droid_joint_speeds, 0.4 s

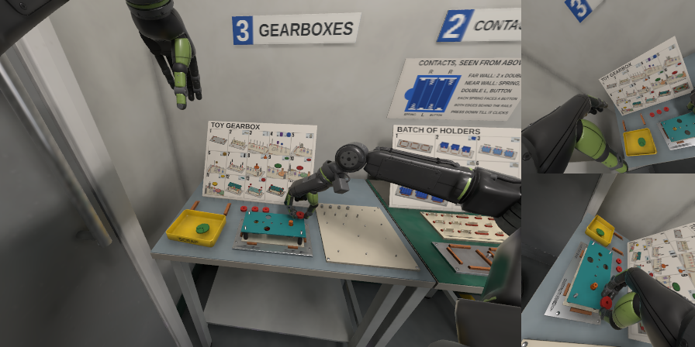R joints 128 78 -124 108 109 -58 -19, 440 -329 60, -2 -1 -100, 73 69 -3, 16, tips 13 31 124, 24 61 124, 6 63 125, -10 43 56, -22 42 51. L joints 132 -10 -82 31 96 -92 26, 523 -82 390, -1 0 -100, -94 34 1, 96, tips 15 12 123, 21 -106 124, 4 -106 125, -13 -107 121, -28 -104 102. Torso joints 257. Base. Camera 103 -41 444, 79 -37 -50, -42 -91 0

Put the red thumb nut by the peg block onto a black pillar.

[-0.09, 0.00, 0.18, 0.55, -1.37, -0.32, 2.49, 0.98, 0.004, -0.002, 0.000, 0.000, 0.000, 0.000, 0.000, 0.000, 0.000, 0.000, 0.000, 0.000, 0.000, 0.000, 0.000, 0.00, 0.00, 0.00, 0.01, 0.00, 0.00, 0.00, 0.00, 0.000, 0.000, 0.000, 0.000, 0.000, 0.000, 0.000, 0.000, 0.000, 0.000, 0.000, 0.000, 0.000, 0.000, 0.000, 0.000, 0.000, 0.000, 0.000]
